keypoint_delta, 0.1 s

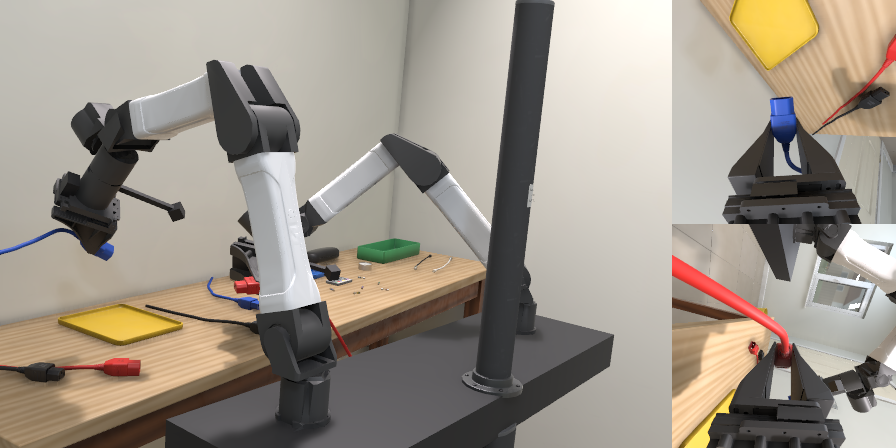R -109 307 1208, -34 22 -91, 0 -97 -23, 21. L -390 244 1169, -54 77 34, 27 54 -80, 29. Camera 439, 1 15 99, 100 -7 0

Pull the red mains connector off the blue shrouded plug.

R506499500512485491509504498 L489496500478485500484494483
